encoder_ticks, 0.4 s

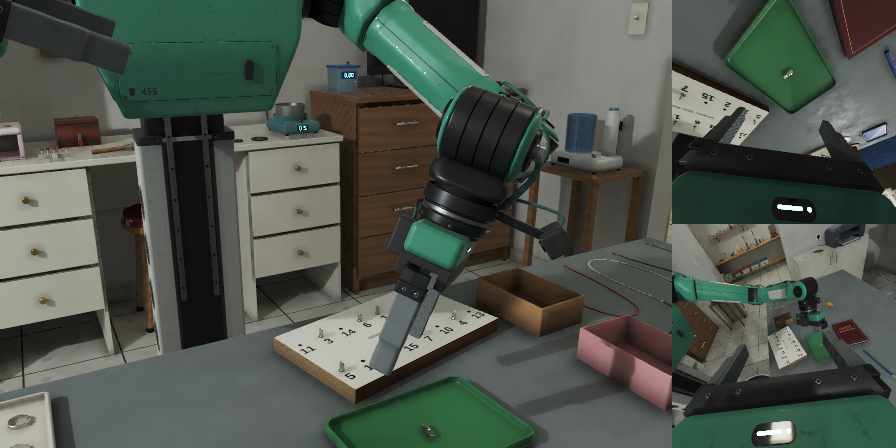R joints 41 30 -14 104 -74 90 -34, 560 -145 1150, -7 93 -36, 99 2 -15, 110. L joints 49 26 -52 87 69 -90 -88, 613 89 872, -7 -36 -93, 72 -67 20, 110. Torso joints 675. Camera 1067 -160 1151, -88 36 -30, 38 93 -1
2514,2393,1888,3227,1211,3069,1667,110,2602,2340,1459,3043,2835,1024,1046,110,675

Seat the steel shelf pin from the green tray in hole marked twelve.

2515,2393,1888,3228,1211,3069,1667,110,2678,2331,1327,3005,2795,1022,817,110,675
